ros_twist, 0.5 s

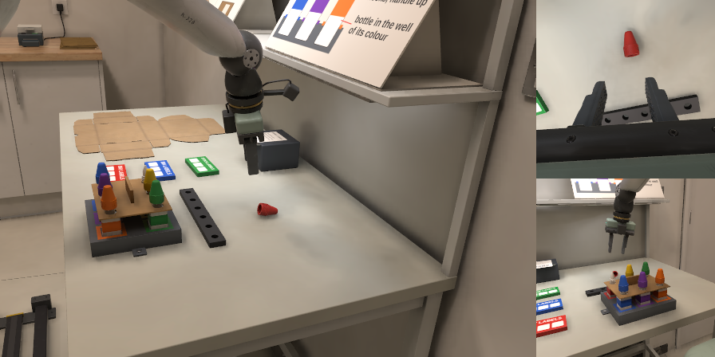R 614 123 128, 18 14 -97, -22 -96 -18, 44. Base. Camera 292 -695 465, 37 84 -39, 92 -38 5

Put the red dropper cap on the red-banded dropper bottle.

twist: {linear: {x: 0.044, y: 0.007, z: -0.123}, angular: {x: -0.32, y: -0.06, z: 0.26}}
gripper: {position: 0.044}
cmd_vel: {linear: {x: 0.000, y: 0.000}, angular: {z: 0.000}}
